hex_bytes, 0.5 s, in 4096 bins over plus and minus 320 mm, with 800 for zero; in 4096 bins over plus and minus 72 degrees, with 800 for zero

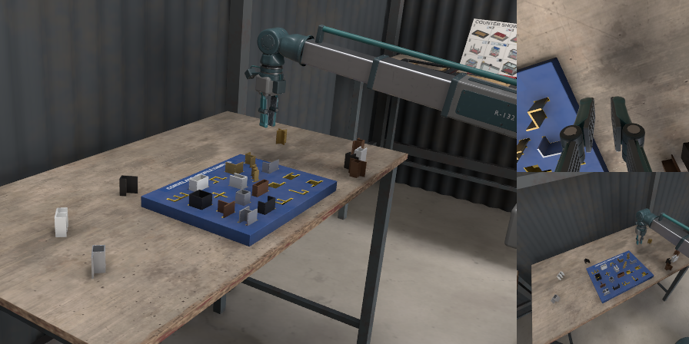R 58 493 1705, 0 100 -1, 75 0 66, 16. Base. Camera 1465, 2 36 93, 100 -6 0

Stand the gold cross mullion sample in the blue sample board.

9FAAC681C80B7FB8C0D58800800800
